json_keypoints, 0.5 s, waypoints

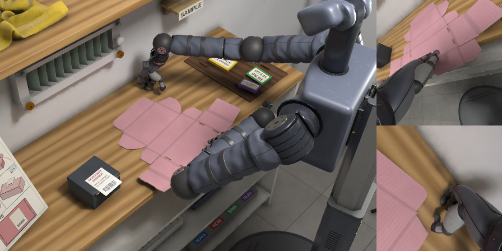R 679 -120 868, -37 0 -93, 93 1 -37, 18, tips 17 24 106, 17 69 107, 6 43 74, -10 41 66, -21 39 59. L 273 22 887, -16 -2 -99, -98 -10 17, 22, tips 55 -104 74, 27 -143 98, 3 -140 115, -17 -145 98, -40 -123 85. Base. Camera -164 1223 2268, 33 -63 -70, -87 -50 5
{"right": {"points": [724.0, -119.1, 979.6, 661.8, -119.8, 875.2, 696.9, -119.6, 861.1], "thumb": [17.1, 23.6, 106.4], "index": [17.2, 69.4, 107.1], "middle": [6.2, 43.5, 74.3], "ring": [-9.7, 40.6, 66.3], "little": [-21.2, 39.1, 59.4]}, "left": {"points": [293.0, 24.3, 1005.5, 252.4, 19.9, 890.7, 294.1, 24.3, 883.6], "thumb": [55.4, -103.8, 74.2], "index": [27.2, -143.0, 97.9], "middle": [3.2, -139.5, 115.4], "ring": [-17.5, -144.9, 97.7], "little": [-40.3, -123.2, 84.7]}, "base": [0.0, 0.0, 0.000]}

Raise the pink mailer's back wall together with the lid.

{"right": {"points": [724.3, -120.4, 977.9, 662.1, -121.0, 873.6, 697.2, -120.8, 859.5], "thumb": [16.9, 24.1, 106.3], "index": [17.2, 70.3, 108.1], "middle": [6.2, 43.5, 74.4], "little": [-21.0, 39.1, 59.5]}, "left": {"points": [282.6, 37.0, 985.6, 233.1, 31.0, 873.9, 278.6, 39.4, 863.4], "thumb": [55.3, -103.4, 74.6], "index": [26.7, -143.5, 96.7], "middle": [4.2, -152.5, 102.4], "ring": [-17.5, -145.2, 97.5], "little": [-40.5, -123.0, 84.9]}, "base": [0.1, 0.0, 0.000]}
